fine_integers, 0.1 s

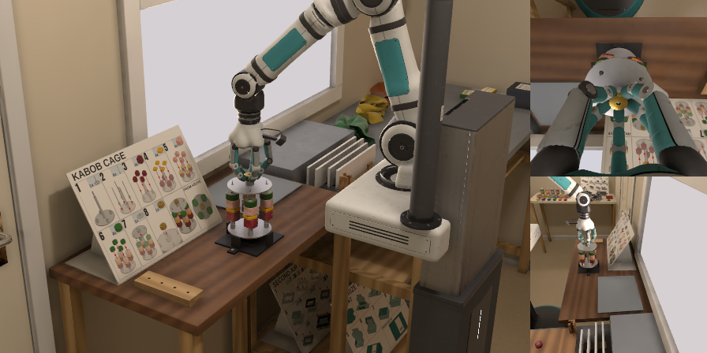R 468 77 1058, 0 0 -100, 81 59 0, 22, tips 0 -19 147, 18 -6 146, 11 16 147, -11 16 146, -19 -5 147. Base. Camera -640 1687 1918, 50 -76 -41, -84 -55 0
46786,7687,105761,14224,27973,-30,2230,0,-1880,14662,1797,-568,14618,1091,1586,14663,-1103,1595,14643,-1907,-482,14670,0,0,0

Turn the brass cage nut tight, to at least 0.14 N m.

46766,7605,105779,20050,24149,-64,733,0,-1001,14205,668,-169,14032,366,532,14049,-445,500,14022,-541,-300,13976,3,-3,-1
